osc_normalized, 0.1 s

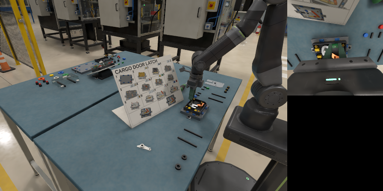R 393 73 72, 0 0 -100, 2 -100 0, 19. Base. Camera 141 887 553, 51 -69 -52, -80 -60 2

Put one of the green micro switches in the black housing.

[0.003, -0.006, -0.001, 0.000, 0.000, 0.000, 1.00, 0.000, 0.000, 0.000]
